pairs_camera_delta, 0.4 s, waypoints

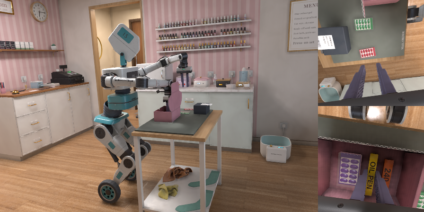R 82 74 1937, 4 98 19, 38 -20 90, 19. L 235 -183 2123, 12 92 38, -94 -3 34, 31. Base. Camera 496, -5 -98 -20

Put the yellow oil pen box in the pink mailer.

R: position x=+1 y=+6 z=+1 rotation rx=+0.1 ry=+0.1 rz=-0.2 grip=+7 | L: position x=+0 y=+0 z=+0 rotation rx=+0.0 ry=-0.1 rz=-0.1
